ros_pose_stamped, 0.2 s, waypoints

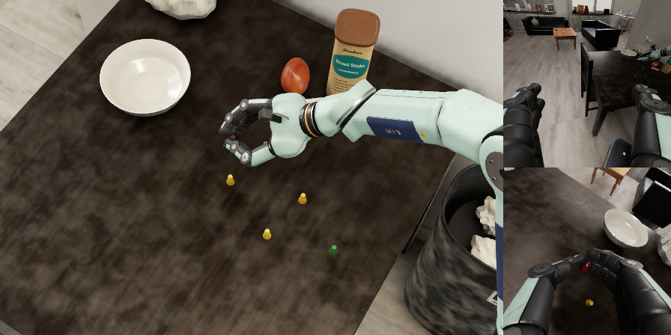R 393 -759 846, 67 -37 -65, -28 -93 24, 0, tips 0 -12 177, 15 8 177, -15 12 179. L 471 78 1107, 47 -77 -43, -82 -56 10, 152, tips 0 92 177, 15 -91 178, -15 -91 178. Camera 536 -55 2062, -12 -46 -88, -97 23 1
right_pose: {position: {x: 0.3928, y: -0.7591, z: 0.8461}, orientation: {x: 0.903, y: -0.084, z: 0.386, w: 0.167}}
right_gripper: {position: 0.0000}
right_thumb: {thumb_x: 0.0000, thumb_y: -0.0125, thumb_z: 0.1768}
right_index: {index_x: 0.0152, index_y: 0.0076, index_z: 0.1774}
right_middle: {middle_x: -0.0152, middle_y: 0.0116, middle_z: 0.1795}
left_pose: {position: {x: 0.4708, y: 0.0776, z: 1.1066}, orientation: {x: 0.760, y: -0.372, z: 0.451, w: 0.285}}
left_gripper: {position: 0.1523}
left_thumb: {thumb_x: 0.0000, thumb_y: 0.0921, thumb_z: 0.1765}
left_index: {index_x: 0.0152, index_y: -0.0906, index_z: 0.1780}
left_middle: {middle_x: -0.0152, middle_y: -0.0906, middle_z: 0.1780}

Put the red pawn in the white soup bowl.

right_pose: {position: {x: 0.4226, y: -0.8078, z: 0.8500}, orientation: {x: 0.893, y: -0.161, z: 0.373, w: 0.195}}
right_thumb: {thumb_x: 0.0000, thumb_y: -0.0099, thumb_z: 0.1760}
right_index: {index_x: 0.0152, index_y: 0.0080, index_z: 0.1771}
right_middle: {middle_x: -0.0152, middle_y: 0.0069, middle_z: 0.1779}
left_pose: {position: {x: 0.4708, y: 0.0777, z: 1.1067}, orientation: {x: 0.760, y: -0.372, z: 0.450, w: 0.285}}
